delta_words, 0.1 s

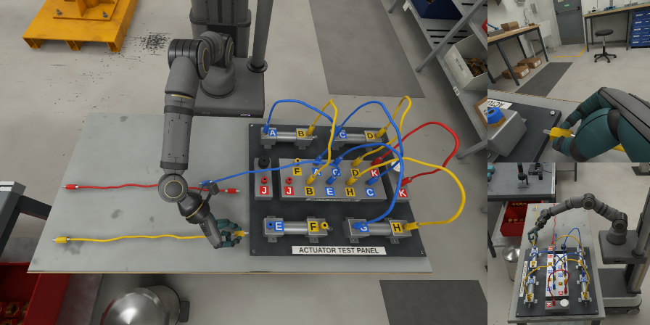R 17 627 98, 79 61 10, 3 12 -99, 3, tips 11 27 104, 14 48 104, 6 37 57. Base. Camera 1482, 5 89 44, 100 -5 0

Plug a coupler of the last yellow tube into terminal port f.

R left 1 up 32 close 3t503511496i501492497m500500497 B500500500
